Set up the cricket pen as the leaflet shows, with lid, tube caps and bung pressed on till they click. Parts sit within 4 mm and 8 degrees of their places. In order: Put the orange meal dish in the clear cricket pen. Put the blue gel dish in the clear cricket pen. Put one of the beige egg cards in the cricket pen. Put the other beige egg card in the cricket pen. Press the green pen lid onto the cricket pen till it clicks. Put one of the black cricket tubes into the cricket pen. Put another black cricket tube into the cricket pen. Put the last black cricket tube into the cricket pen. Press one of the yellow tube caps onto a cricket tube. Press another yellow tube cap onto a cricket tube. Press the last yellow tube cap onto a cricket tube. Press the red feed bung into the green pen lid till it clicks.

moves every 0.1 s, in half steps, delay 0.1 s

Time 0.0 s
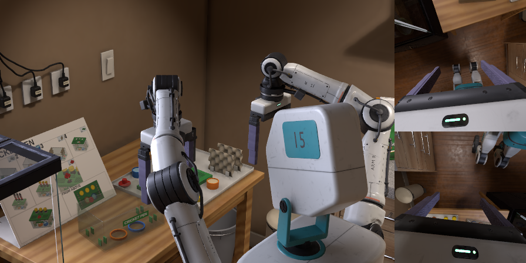C523 R553685634500600500433500426128e617642602 L484680569500600500567500574128e490637498

hold
R500498500 L500496500
R500490500e500488500 L500488500e500488500
R500478500e500476500 L500478500e500476500
R500466500e500466500 L500468500e498466500
R500458500e500460500 L500460500e500462500
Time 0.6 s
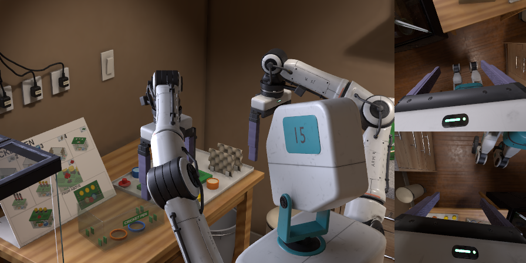C523 R553680634500600500433500426128e617637602 L484675569500600500567500574128e491633498

R500450500e496456498 L500452500e502458504
R500450500e496456498 L500448500e504460504
R500456500e498458500 L500454500e502460502
R500460500e500460500 L500460500e500460500
R500460500e500460500 L500460500e500460500
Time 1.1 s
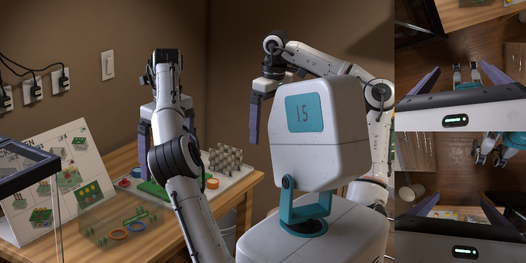C523 R553668634500600500433500426128e616628602 L484663569500600500567500574128e491624499

R500462500e500460500 L500462500e500460500
R500460500e500460500 L500462500e500460500
R500462500e502460500 L500462500e498460500
R500460500e500460500 L500458500e500460500
R500462500e502462502 L500462500e500460500
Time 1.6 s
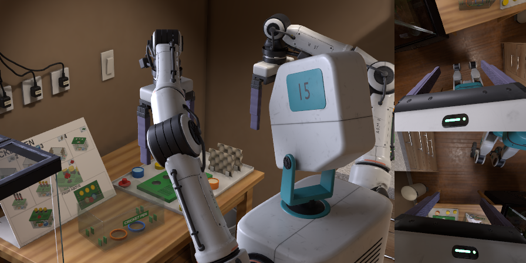C523 R553656634500600500433500426128e616614602 L484651569500600500567500574128e491611499

R500460500e500460502 L500462500e500460500
R500460500e500460500 L500460500e500460500
R500460500e500460500 L500460500e500460500
R500460500e500460500 L500460500e500460500
R500460500e500460500 L500460500e500460500
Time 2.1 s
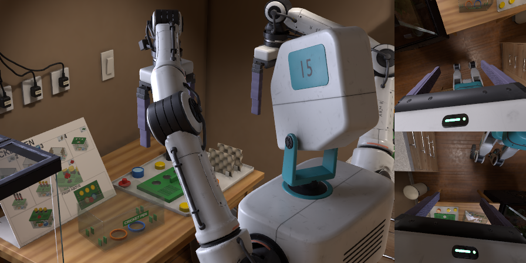C523 R553645634500600500433500426128e616603602 L484640569500600500567500574128e491600499

R500462500e500460500 L500460500e500460500
R500462500e502460500 L500462500e500460500
R500464500e502460500 L500464500e498460498
R500470500e506462502 L500470500e496458496
R500482500e506474502 L500482500e496470496
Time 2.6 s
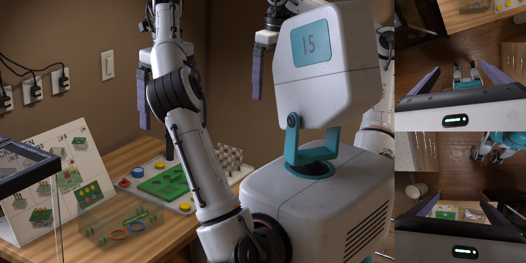C523 R553635634500600500433500426128e617593602 L484630569500600500567500574128e491589499

Le498486498
hold
R500498500
L500498500
hold
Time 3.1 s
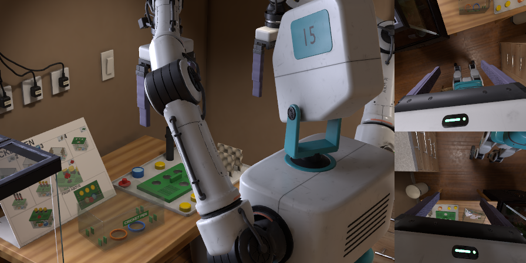C523 R553635634500600500433500426128e617591602 L484630569500600500567500574128e490587498

L500500498
L499502486e487498483
L495506470e470498465
L494512448e455500442
L493516430e451498426
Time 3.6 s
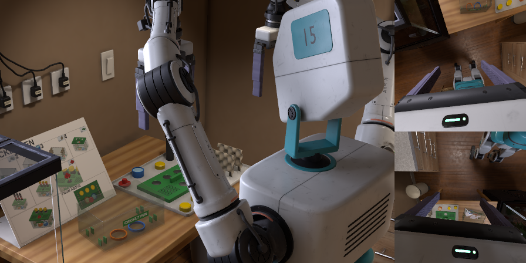C523 R553635634500600500433500426128e617591602 L484631564500600500567500574128e487587494

L492516422e462496418
L492516422
L494518422
L494518422
L492518422e469520429
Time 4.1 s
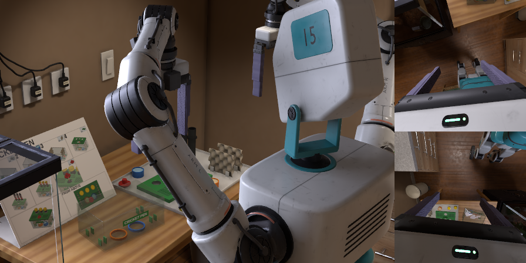C523 R553635634500600500433500426128e617591602 L481636543500600501567500574128e477587472

L492516424e467526432
L492516424e475526431
L492518422e483524429
L492518422e487528429
L493516426e489530433
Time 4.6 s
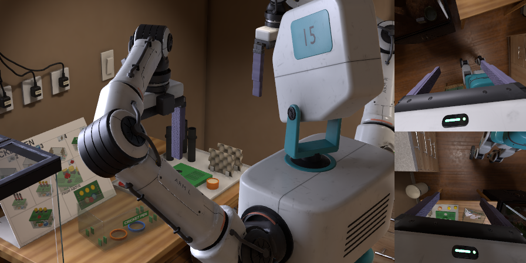C523 R553634634500600500433500426128e617591602 L479641520500600501567500574128e469595448

L495514442
L496510460
L499504480e490516490
hold
hold
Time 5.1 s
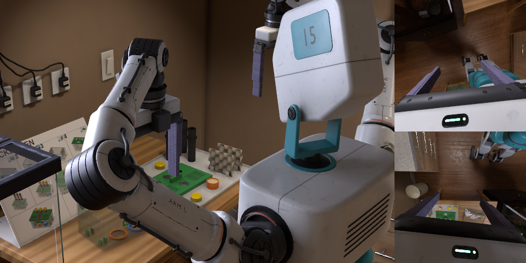C523 R553635634500600500433500426128e617591602 L478643510500600500567500574128e467600440

hold
L500500500
R502498500
R506498502500502500500
R512496503502504502500
R518492503502506504500
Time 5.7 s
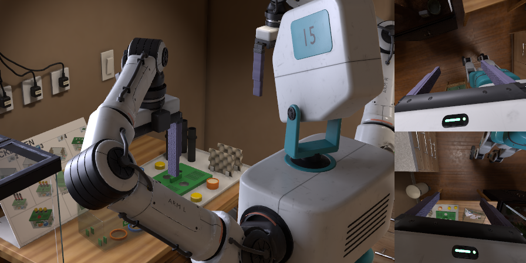C523 R554634634500600500432500426128e618591602 L478643510500600500567500574128e467600440

R526490503502508504500
R532490503504510504500e531500487
R536488504504512504500e537500482
R542486502504514506500e541504484
R546488502502514508500e547508484
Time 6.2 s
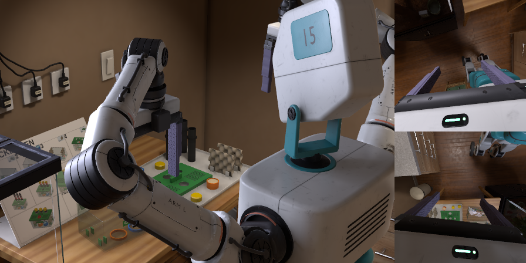C523 R561632635496600503427499432128e625592600 L478643510500600500567500574128e467600440

R550492500502516508500e551512482
R552494498502516508500e555518483
R552496496502516510500e557522483
R552500496502516510500e557528483
R550506494499516512500e557534483
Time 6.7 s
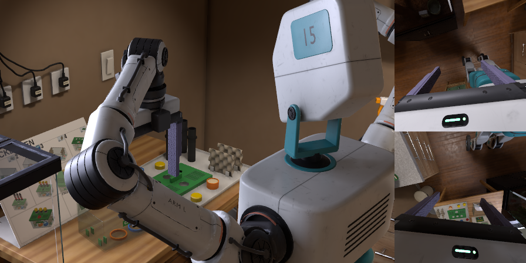C523 R574629635488599506418493443128e640596595 L478643510500600500567500574128e467600440

R547510490497516512500e557540485
R543514490497516514500e555544489
R539520490495516514500e550552492
R532530491491518516500e546560498
R522540495487522515500e540568508
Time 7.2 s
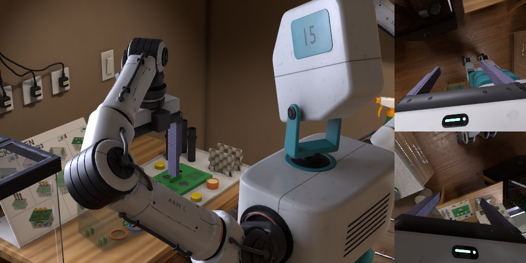C523 R587633632475597508412481457128e655608592 L478643510500600500567500574128e467600440

R510550500481526517500e529574519
R496562504473530517500e516582533
R476572503465532514500e502586546
R456580502460536508500e483586559
R436580497456534502500e465584568
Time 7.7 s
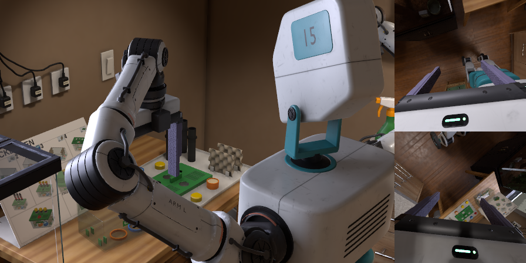C523 R587648632460592496409460487128e662630598 L478643510500600500567500574128e467600440

R420574488458532496500e451574572
R411566478463528488500
R407554468469524485500e425546565
R408546462475522481500e419530558 Le498498500
R410538458483520477500e418512550 Le498502500
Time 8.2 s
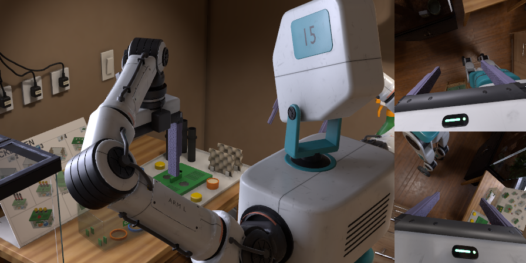C523 R566667628461589474409468527128e647649617 L478643510500600500567500574128e467600440

R416528454489518475500e416500546
R424524452495518474500e416490536 Le500500500
R434520455501518474500e419480528 Le500502500
R442516459507518476500e425470521
R450512464511518478500e429468515
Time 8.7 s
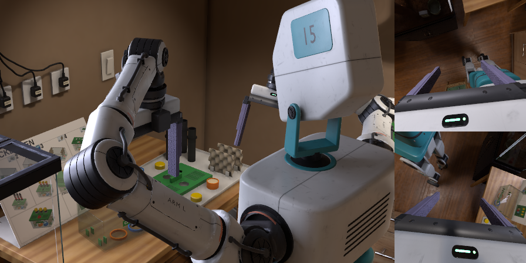C523 R544675615479594472411493545128e624648629 L478643510500600500567500574128e466600440

R459510468513518481500e438468509
R467510472515516483500e444462503
R473508479517516487500e450464500
R479506485517514489500e460470498
R485504487514512491500e466472496
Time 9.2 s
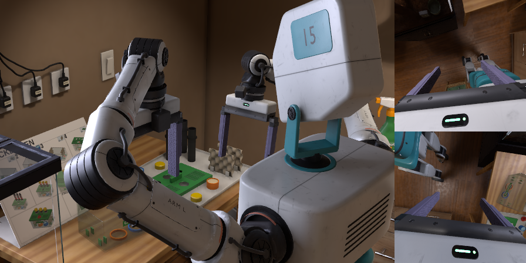C523 R532678607494599489420502560128e604637631 L478643510500600500567500574128e467600440

R488502491514510493500e470472495
R490502496512508495500e478478495
R494502496508506496500e484484495
R496500498504504498500
hold
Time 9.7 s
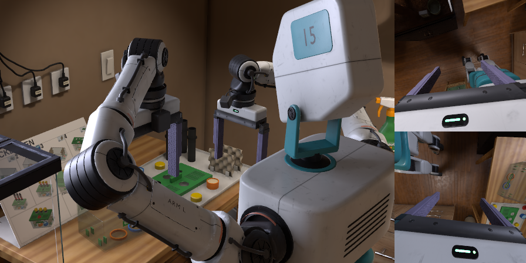C523 R530679605500600500425500567128e598631629 L478643510500600500567500574128e467600440

hold
hold
B500500496
B500500486
B500500475
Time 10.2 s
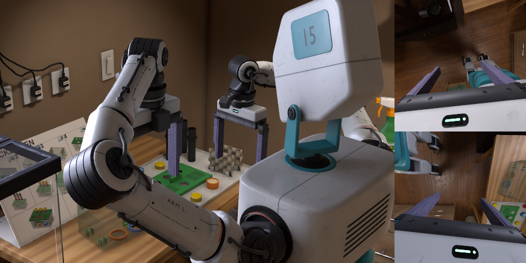C523 R531679606500600500427500568128e600632629 L478643512500600500568500573128e466600442

B500500464
R502500500 L500500502 B500500454
R502500500 L500500502 B500500445
B500500437
R502500502 B500500431
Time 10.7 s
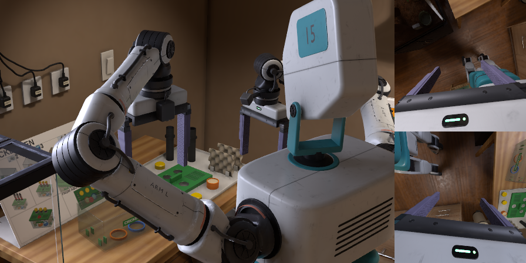C523 R549679611500600500439500579128e617632624 L481643527500600500579500561128e459600457

B500500426
L502500500 B500500424
B500500422
B500500423
L500500500 B500500425
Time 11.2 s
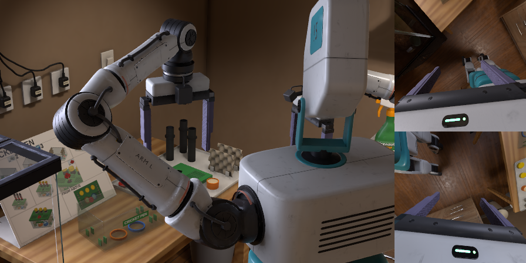C523 R581679612500600500463500593128e650632606 L492643551500600500593500536128e451600490

B500500429
B500500434
B500500441
B500500450
B500500459
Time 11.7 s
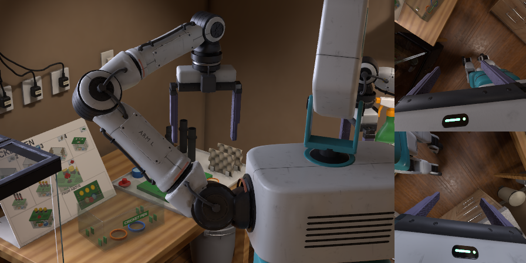C523 R609679606500600500488500599128e674632582 L507643569500600500599500512128e452600521

R498500500 L498500500 B500500469
B500500480
R498500500
R498500500 L498500498 B504500499
B511500500
